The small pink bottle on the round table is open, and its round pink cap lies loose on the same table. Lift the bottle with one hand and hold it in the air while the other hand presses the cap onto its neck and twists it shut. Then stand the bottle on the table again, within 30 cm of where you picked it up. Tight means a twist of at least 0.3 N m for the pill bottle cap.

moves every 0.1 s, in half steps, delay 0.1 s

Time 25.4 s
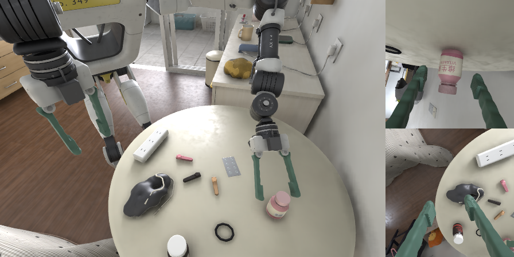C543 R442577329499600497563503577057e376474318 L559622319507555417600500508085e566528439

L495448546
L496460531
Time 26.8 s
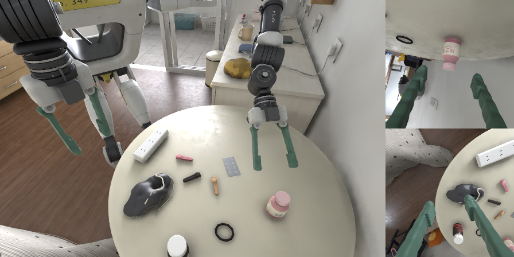C543 R442577329499600497563503577057e376474318 L558609331507555417600500508085e571519454

hold
hold
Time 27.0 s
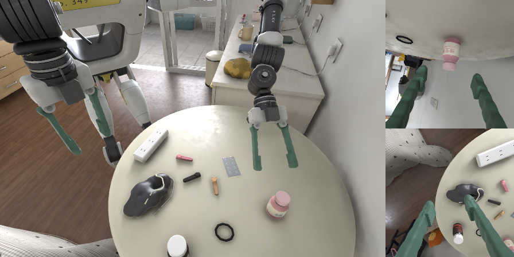C543 R442577329499600497563503577057e376474318 L558609331507555417600500508085e571519454

done
